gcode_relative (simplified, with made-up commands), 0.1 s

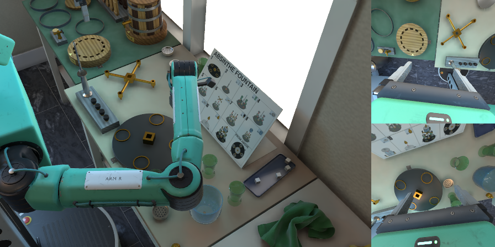R 593 -121 209, 0 0 -100, 0 -100 0, 110. L 445 474 328, 0 0 -100, 0 -100 0, 110. Base. Camera 197 -875 1174, 31 57 -76, 89 -46 1

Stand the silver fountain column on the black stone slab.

T1 G91 G1 X2.4 Y-21.5 Z-4.7
